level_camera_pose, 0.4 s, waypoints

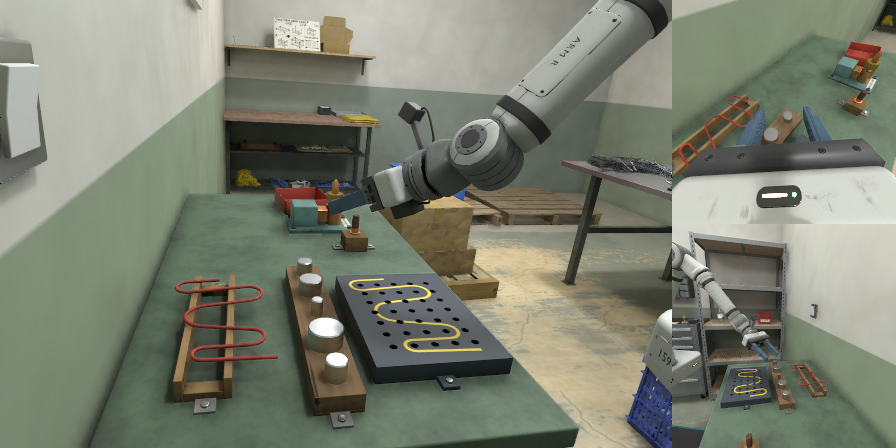R 34 190 661, -69 47 55, 61 -2 79, 54. Camera 371, 2 33 95, 100 -7 0
R508548415431547555561498579054

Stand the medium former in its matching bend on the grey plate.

R496572415434559547559501581054
